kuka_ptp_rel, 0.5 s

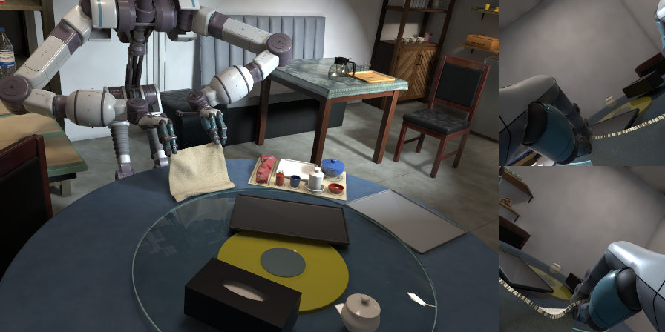R joints 58 48 -69 122 -32 -61 87, 695 -96 147, 70 9 -71, 70 8 71, 0, tips 22 48 154, 32 65 156, 6 56 152. L joints 103 42 -124 125 -23 -91 117, 671 108 149, 71 2 -70, -70 -2 -71, 0, tips 22 -47 154, 32 -64 155, 6 -61 154. Torso joints 482. Base. Camera 2048 -608 794, -76 48 -43, 49 86 9

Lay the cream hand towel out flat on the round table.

R: PTP_REL {A1 -3.54, A2 0.45, A3 -0.80, A4 0.36, A5 -4.61, A6 -0.31, A7 2.26}
R: GRIP(0.1)
L: PTP_REL {A1 -5.79, A2 0.53, A3 1.69, A4 0.19, A5 -4.42, A6 -1.66, A7 -1.35}
